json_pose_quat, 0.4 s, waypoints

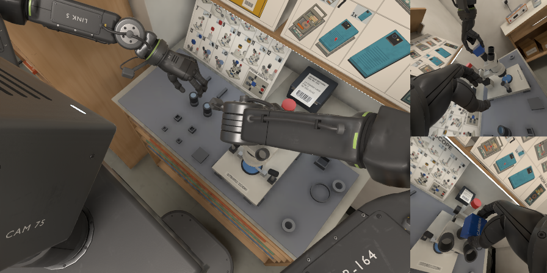R 432 -22 289, 2 1 -100, 99 -14 2, 41, tips 12 14 104, 20 65 105, 6 69 105, -8 34 50, -17 34 45. L 403 190 270, 10 -23 -97, -37 89 -25, 40, tips 13 -13 104, 20 -66 105, 5 -65 105, -8 -34 55, -18 -33 50. Base. Camera 144 -141 883, 28 32 -91, 68 -73 -5
{"right": {"position": [0.432, -0.022, 0.289], "rotation": [0.004, 0.756, 0.655, 0.012], "gripper": 0.041, "thumb": [0.012, 0.014, 0.104], "index": [0.020, 0.065, 0.105], "middle": [0.006, 0.069, 0.105], "ring": [-0.008, 0.034, 0.050], "little": [-0.017, 0.034, 0.045]}, "left": {"position": [0.403, 0.190, 0.270], "rotation": [0.027, -0.192, 0.973, -0.126], "gripper": 0.040, "thumb": [0.013, -0.013, 0.104], "index": [0.020, -0.066, 0.105], "middle": [0.005, -0.065, 0.105], "ring": [-0.008, -0.034, 0.055], "little": [-0.018, -0.033, 0.050]}, "base": [0.000, 0.000, 0.000]}

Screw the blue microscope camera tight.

{"right": {"position": [0.433, -0.022, 0.292], "rotation": [0.006, 0.953, 0.302, 0.017], "gripper": 0.025, "thumb": [0.015, 0.035, 0.100], "index": [0.019, 0.054, 0.103], "middle": [0.005, 0.059, 0.103], "ring": [-0.008, 0.035, 0.048], "little": [-0.017, 0.034, 0.044]}, "left": {"position": [0.402, 0.191, 0.270], "gripper": 0.041, "index": [0.021, -0.066, 0.105], "middle": [0.005, -0.066, 0.105]}}
